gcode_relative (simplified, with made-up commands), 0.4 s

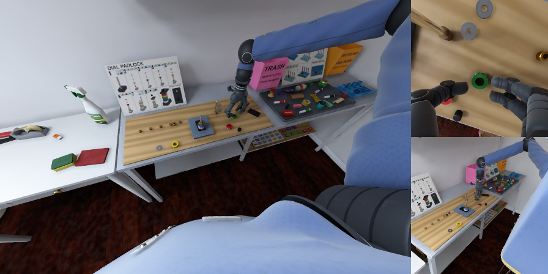R 718 -336 40, -1 1 -100, 41 -91 -1, 41, tips 0 -32 159, 15 31 160, -15 31 160. Base. Camera 129 -22 637, 60 -13 -79, -21 -98 0

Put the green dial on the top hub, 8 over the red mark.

G91 G1 X1.6 Y1.6 Z-24.7
